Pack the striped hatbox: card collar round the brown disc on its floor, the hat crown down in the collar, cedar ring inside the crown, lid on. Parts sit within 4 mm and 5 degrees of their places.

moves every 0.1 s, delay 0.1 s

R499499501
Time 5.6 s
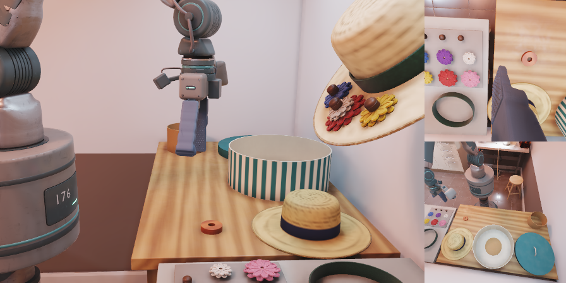C515 R492559452500600500519500598090e423433476

B500503500
B498511500
B496522500
R499498503 B495533500
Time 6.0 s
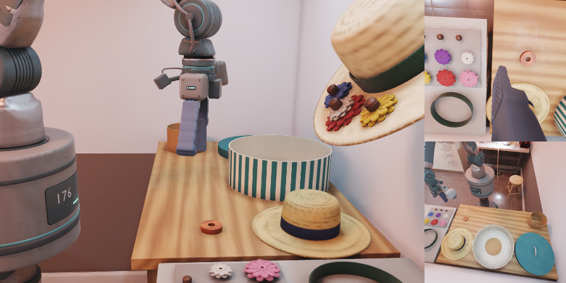C515 R492559455500600501519499598090e423433478

B494542500
B493551499
B491558499
B490563500
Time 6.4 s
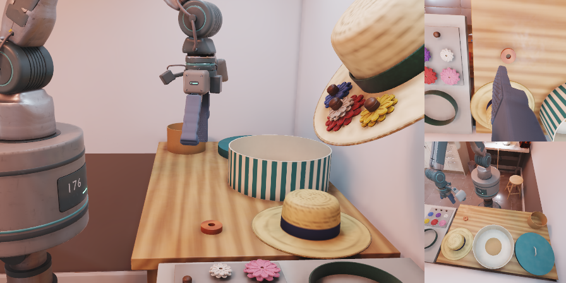C515 R492559474500600500519500598090e424433495

B490566500
B490567500
B490567499
B490564499
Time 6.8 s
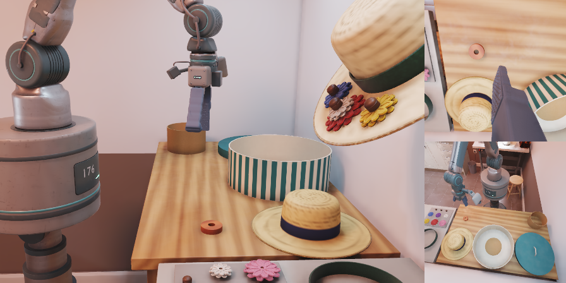C515 R493559503500600500519500598090e425433523

B491559500
B492553500
B493546500
B495537500
